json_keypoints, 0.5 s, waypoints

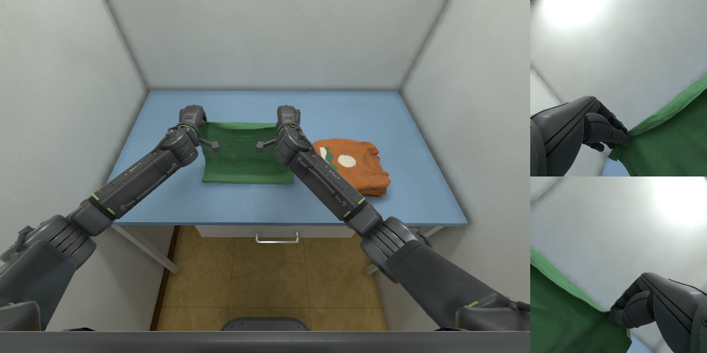R 686 -51 1004, 62 0 -79, 79 -1 62, 0, tips 12 33 105, 14 43 105, 4 40 106, -10 38 102, -23 40 92. L 687 191 1005, 62 0 -78, -78 -1 -62, 0, tips 12 -33 106, 17 -45 106, 4 -44 108, -10 -38 102, -24 -40 92. Base. Head 0 54. Camera 127 1 1498, 58 0 -82, 0 -100 0
{"right": {"points": [612.6, -50.9, 1098.2, 678.5, -50.5, 997.4, 694.3, -50.7, 1009.8], "thumb": [11.7, 33.4, 104.8], "index": [14.4, 42.6, 105.4], "middle": [4.0, 39.8, 106.4], "ring": [-10.4, 38.5, 102.4], "little": [-23.3, 40.2, 91.6]}, "left": {"points": [612.4, 191.6, 1099.3, 678.8, 191.2, 998.9, 694.5, 191.3, 1011.3], "thumb": [11.8, -33.1, 105.9], "index": [16.6, -44.7, 106.1], "middle": [4.2, -43.8, 107.6], "ring": [-10.4, -38.3, 102.5], "little": [-23.5, -39.6, 91.9]}, "base": [0.0, 0.0, 0.000], "head": [0.000, 0.951]}

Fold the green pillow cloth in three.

{"right": {"points": [619.6, -50.6, 1080.4, 685.4, -50.2, 979.6, 701.2, -50.4, 991.9], "thumb": [13.9, 49.9, 98.7], "index": [16.1, 30.5, 100.6], "middle": [4.2, 34.0, 103.2], "ring": [-10.4, 38.4, 102.4], "little": [-23.4, 40.2, 91.6]}, "left": {"points": [619.4, 191.3, 1080.9, 685.8, 190.9, 980.4, 701.6, 191.0, 992.9], "thumb": [14.4, -56.1, 98.2], "index": [16.3, -31.1, 101.0], "middle": [4.2, -34.0, 102.5], "ring": [-10.4, -38.2, 102.4], "little": [-23.4, -39.6, 91.9]}, "base": [0.2, -0.1, 0.000]}
